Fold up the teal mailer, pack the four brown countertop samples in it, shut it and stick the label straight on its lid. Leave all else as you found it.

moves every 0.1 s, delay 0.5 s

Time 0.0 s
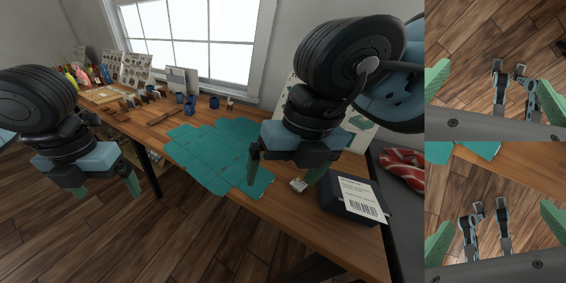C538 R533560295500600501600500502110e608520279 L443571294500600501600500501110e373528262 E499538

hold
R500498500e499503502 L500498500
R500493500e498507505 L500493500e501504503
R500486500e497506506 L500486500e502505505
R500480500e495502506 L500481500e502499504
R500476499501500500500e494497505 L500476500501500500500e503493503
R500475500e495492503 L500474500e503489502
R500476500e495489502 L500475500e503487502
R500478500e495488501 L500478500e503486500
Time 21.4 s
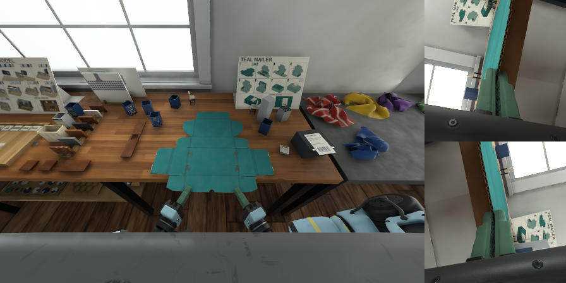C550 R523637305457508590500400509003e611592269 L478637306544508589500600491003e383603243 E500550

R501492500473500500500e508466513 L500492501473499500500e496474531
R501493499473500500500e506464513 L500492499472499500500e497474528
R501493497472500500500e504462514 L499492498472499500500e498474527
R501495496471499500500e500458516 L500493496472499500500
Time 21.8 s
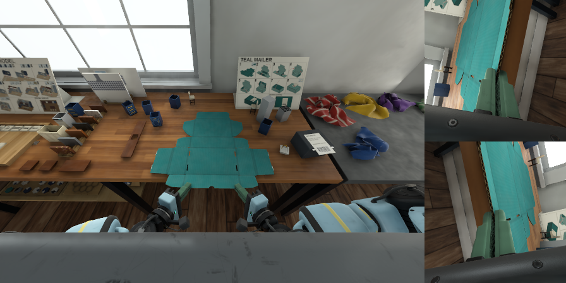C550 R523631307456544579500413549003e617580273 L478631307544544578500587451003e379596250 E500550

R501496495472500499500e497456516 L500494496472499500500
R502497494472500499500 L500495495472500499500
R502498494473500499500 L500496495474500499500
R502500494475500499500 L499498495476499500500
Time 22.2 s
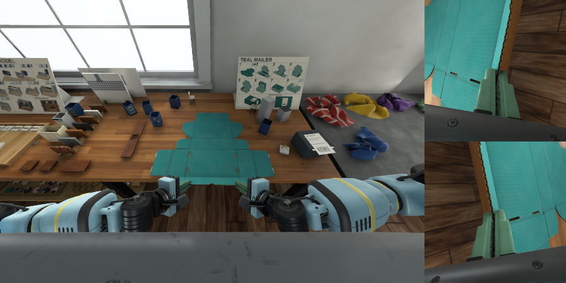C550 R523628306456568558500435576003e620565279 L478628306544569558500565424003e378585262 E500550

R501501495477500499500 L499499496477499500500
R502502497477501499500e491489508 L499500497477499500500
R502504498476501499500e494506505 L499501499476499500500
R502504499476500499500e496521503 L499501500475499500500
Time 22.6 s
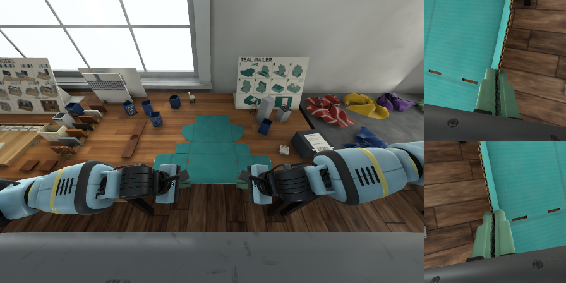C550 R523625305456585527500470595003e618548284 L478626304544586527500531405003e379576271 E500550

R502505501474500498500e492526505 L499502501474499500500
R502508502470500498500 L499505503470499500500
R501509505469500499500 L499505506469499501500
R501510507470500499500 L499506508470499501500
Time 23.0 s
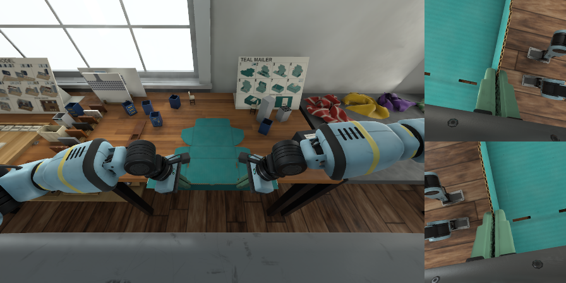C550 R523624303455589497500504600003e615542287 L478625302544590497500497400003e382573276 E500550

R501510507472500499500 L499506509473499500500
R502510506475500499500e469522512 L499506508476499500500
R502509505479500499500e471519510 L500506506480499500500e527505512
R502508503484499498500 L499506505484499500500e522502510
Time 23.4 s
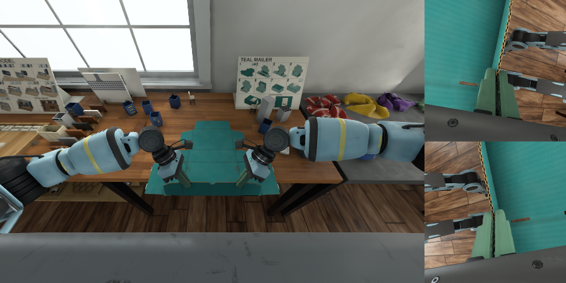C550 R523626305455580460500544590003e609553290 L478627304544580460500455411003e390575282 E500550

R501508502488499499500 L499505504488500501500e517504507
R501507500491499499500 L499503503492500501500e513504504
R502506500493499499500 L500503501493500501500
R502506500494499498500 L500503501494500501500
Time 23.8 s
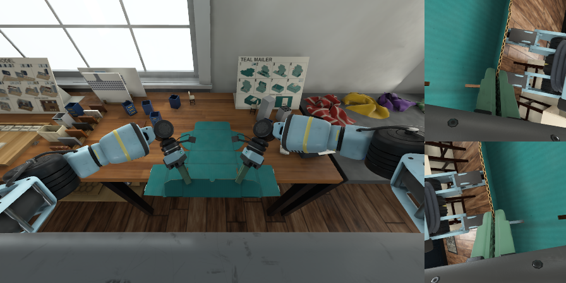C550 R523629308455560434500574567003e597563295 L478629307544560433500426433003e403579288 E500550

R502507499495499498500 L500504501
L500503501497500501500
R502505499
R502505499
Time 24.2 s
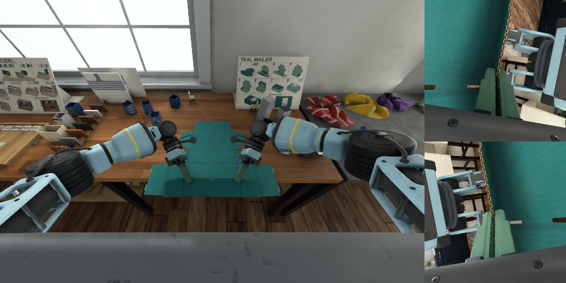C550 R523629310455550426499582557003e591567297 L478630309544551426500418443003e409581290 E500550

hold
hold
hold
hold
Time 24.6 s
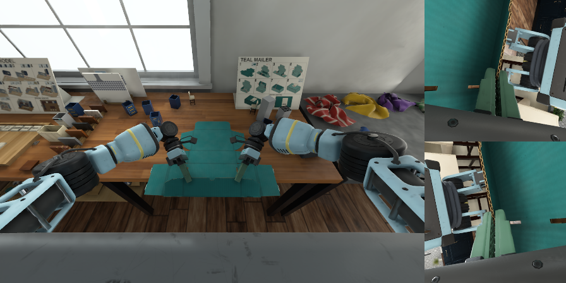C550 R523630310455548425500584554003e589568297 L478631309544549425499416446003e410581290 E500550

R502504498498499499500
hold
hold
hold
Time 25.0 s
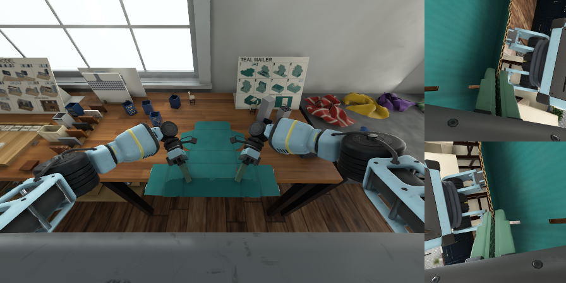C550 R523630310455548425500584554003e589569297 L478631309544548425500416446003e410581290 E500550

hold
hold
hold
hold
